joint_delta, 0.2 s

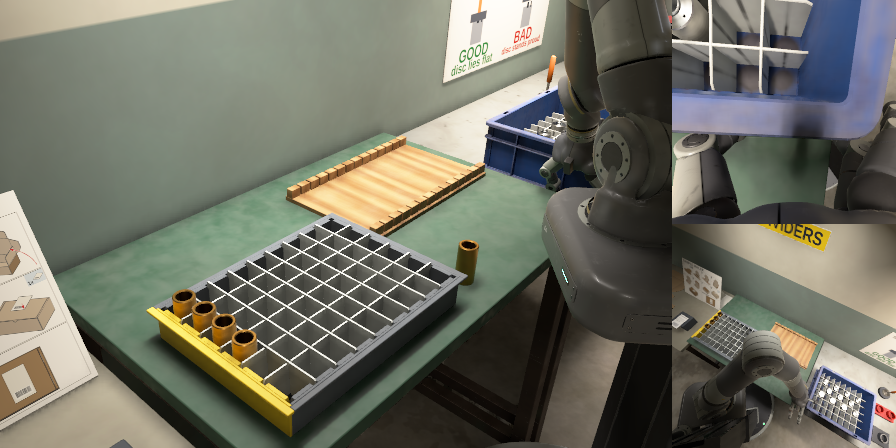R joints 69 33 -26 132 19 4 107, -22 -460 846, -22 -25 -94, -79 61 2, 82, tips 0 -54 176, 30 124 157, 0 52 178, -30 125 157. Torso joints 767. Base. Camera 433 822 1501, 5 -86 -51, -100 -7 2

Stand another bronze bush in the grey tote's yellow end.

R500500500500500500500491t500505500i500499500m500495500r500500500 B500500500
